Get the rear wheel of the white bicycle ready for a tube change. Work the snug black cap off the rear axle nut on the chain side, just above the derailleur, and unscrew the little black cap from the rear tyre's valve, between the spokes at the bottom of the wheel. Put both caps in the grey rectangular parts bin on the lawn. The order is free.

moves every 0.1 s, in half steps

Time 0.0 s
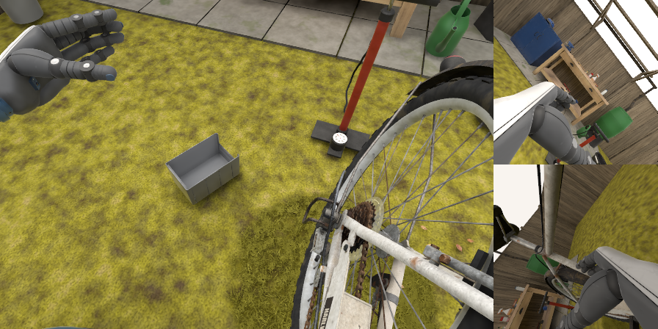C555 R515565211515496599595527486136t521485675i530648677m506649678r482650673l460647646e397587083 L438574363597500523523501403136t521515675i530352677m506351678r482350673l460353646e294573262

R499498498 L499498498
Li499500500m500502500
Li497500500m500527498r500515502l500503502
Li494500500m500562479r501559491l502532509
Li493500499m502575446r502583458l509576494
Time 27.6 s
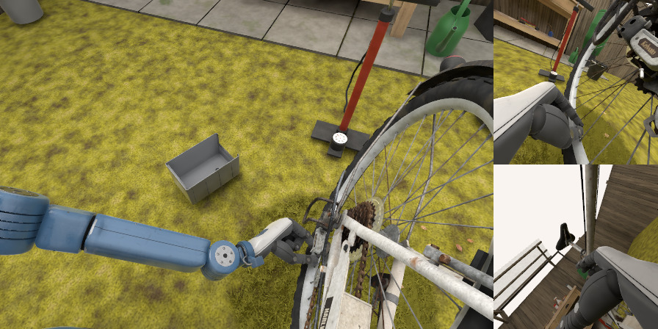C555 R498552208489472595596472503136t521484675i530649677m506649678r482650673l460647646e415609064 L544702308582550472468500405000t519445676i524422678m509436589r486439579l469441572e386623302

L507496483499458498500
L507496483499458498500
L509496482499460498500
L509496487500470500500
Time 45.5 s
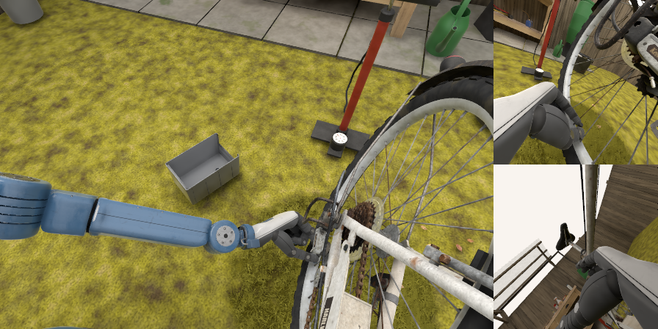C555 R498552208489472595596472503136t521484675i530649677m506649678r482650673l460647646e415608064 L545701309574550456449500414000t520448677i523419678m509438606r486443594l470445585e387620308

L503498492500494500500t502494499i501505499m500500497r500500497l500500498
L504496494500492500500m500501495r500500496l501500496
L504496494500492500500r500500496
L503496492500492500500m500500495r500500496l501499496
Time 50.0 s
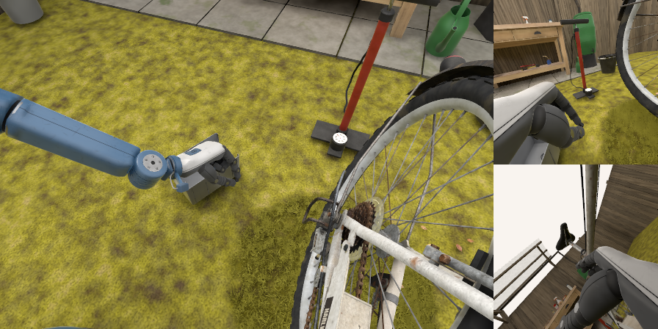C555 R498552208489472595596472503136t521484675i530649677m506649678r482650673l460647646e415608064 L487693366552585495448527419000t521447677i523420678m509438594r486441584l469442576e350581350

L434496589526508523500
L433496587526506523500
L435498587526506521500
L441514581521506521500
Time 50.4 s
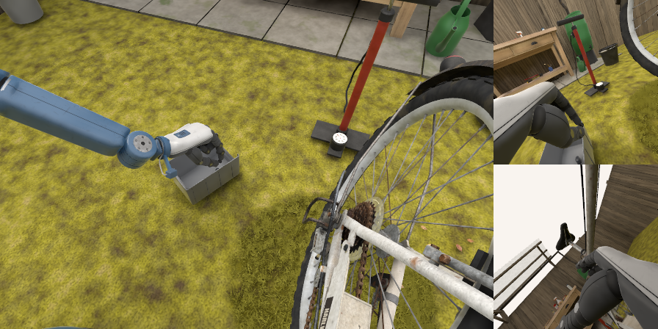C555 R498552208489472595596472503136t521484675i530649677m506649678r482650673l460647646e415608064 L473693385539592508440532427000t521447677i523420678m509438594r486441584l469442576e348572356

L451534570515508522500
L472550542507506519500
L487550519500502513500t500496499i500505498
L497532504
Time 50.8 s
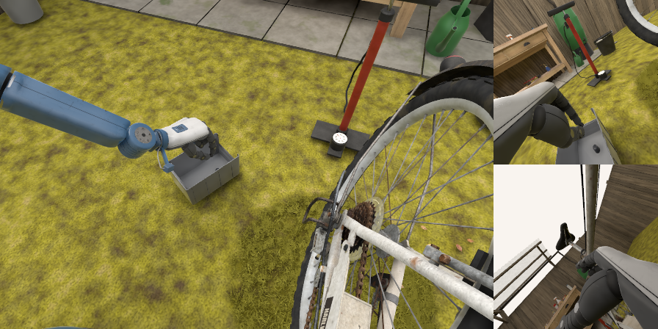C555 R498552208489472595596472503136t521484675i530649677m506649678r482650673l460647646e415608064 L464701397527595514432529433000t521447677i523420678m509438594r486441584l469442576e351573356

L498510501499498503500
hold
hold
hold
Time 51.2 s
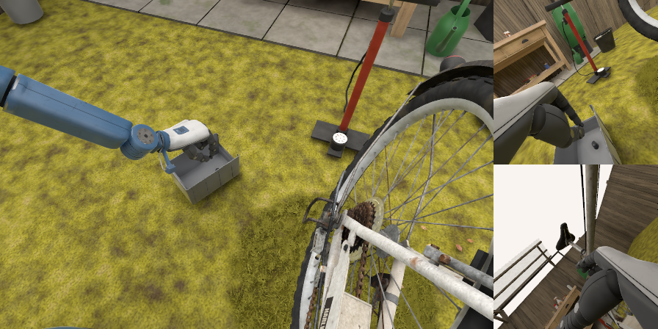C555 R498552208489472595596472503136t521484675i530649677m506649678r482650673l460647646e415608063 L464704397525596513432527432000t521447677i523421678m509438594r486441584l469442576e351574355

hold
hold
L502496499
hold
L502496499
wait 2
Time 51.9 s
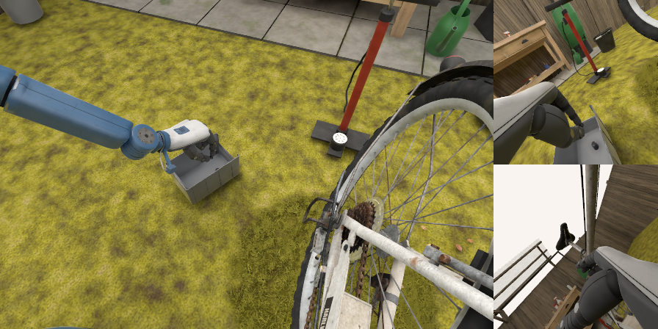C555 R498552208489472595596472503136t521484675i530649677m506649678r482650673l460647646e415608063 L464704397525596513432527432000t521447677i523421678m509438594r486441584l469442576e352574355

L500518496496502506500
L501540493490504511500
L504548494488504512500
L502538499490504511500
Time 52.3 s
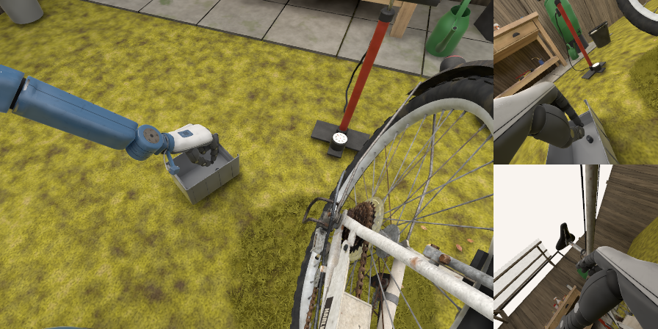C555 R498552208489472595596472503136t521484675i530649677m506649678r482650673l460647646e415608064 L464711396520598508429520432000t521447677i523421678m509438594r486441584l469442576e356576355

L501532497492502511500
L499534498492502511500e546502503
L499540498491502509500e561498506
L501560502491502509500e578512496
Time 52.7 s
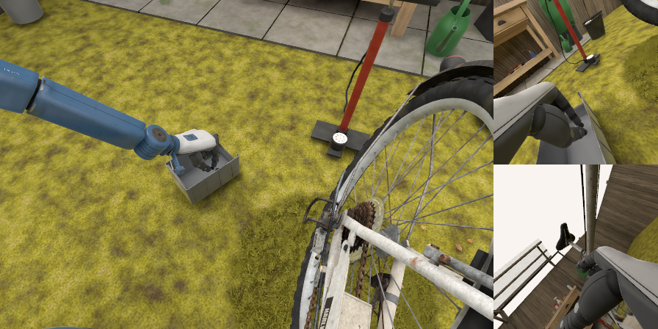C555 R498552208489472595596472503136t521484675i530649677m506649678r482650673l460647646e415608064 L464719395513599501427510432000t521447677i523421678m509438594r486441584l469442576e365576355

L502578504494500510500e584536480
L503584501e570558462
L503572501e547568451
L497554499
